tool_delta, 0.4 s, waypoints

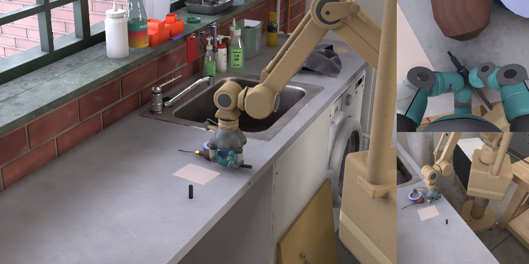R 83 902 1787, 0 100 0, 99 0 16, 9, tips 0 -10 109, 17 10 111, -13 7 110. Camera 1822, 0 41 91, 100 1 0

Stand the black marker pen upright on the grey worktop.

R500500490500500500491t500502499i497498498m500500500
